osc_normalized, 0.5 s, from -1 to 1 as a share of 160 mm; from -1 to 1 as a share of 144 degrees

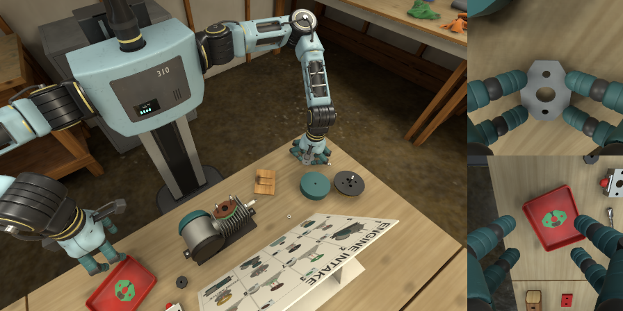R 411 -266 216, 0 0 -100, 100 0 0, 53, tips 19 -35 131, 19 35 131, -19 35 131, -19 -35 131. L 395 387 -1, 0 0 -100, -86 -51 0, 28, tips 19 23 109, 19 -22 109, -19 -23 109, -19 24 109. Base. Camera 706 -87 723, -54 28 -79, 54 84 -7

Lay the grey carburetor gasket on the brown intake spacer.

[0.000, 0.000, 0.000, 0.000, 0.000, 0.000, 0.04, 0.000, 0.000, 0.000, 0.000, 0.000, 0.000, 0.000, 0.000, 0.000, 0.000, 0.000, 0.000, 0.002, 0.001, 0.205, 0.000, 0.000, 0.000, 0.76, 0.000, 0.000, 0.000, 0.000, 0.000, 0.000, 0.000, 0.000, 0.000, 0.000, 0.000, 0.000, 0.000, 0.000, 0.000]
